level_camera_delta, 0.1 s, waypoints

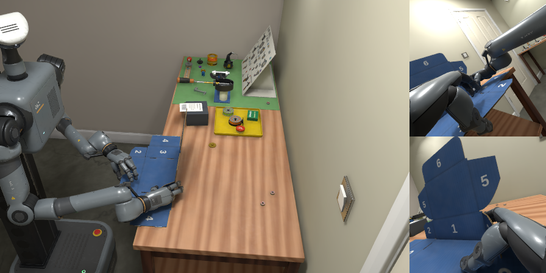R -121 1069 1059, 19 48 86, 96 -29 -5, 80, tips 23 -1 123, 28 96 124, 6 95 125, -13 40 67. L -290 1076 1111, 43 77 -47, -63 63 45, 72, tips 18 -1 123, 27 -89 125, 6 -90 124, -13 -40 67. Base. Camera 1893, 2 61 80, 100 -3 0

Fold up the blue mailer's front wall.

R499514501498499498508t478490495i500499501m500500500r500501499 L503500500500500500497t498495500i500500500m500500500r500500500 B500500500
